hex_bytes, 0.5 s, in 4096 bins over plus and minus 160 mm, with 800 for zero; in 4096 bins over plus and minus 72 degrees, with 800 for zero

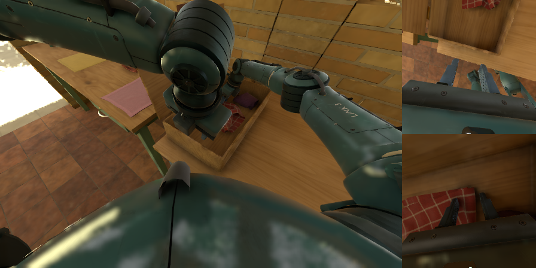R 120 469 592, -24 96 13, 60 4 80, 44. L -12 251 213, -5 94 34, 80 24 -55, 44. Base. Head -8 52. Camera 493, 0 79 62, 100 0 0

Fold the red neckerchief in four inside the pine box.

7FE7AD807806806801B6B800800800800800800993800800800800800
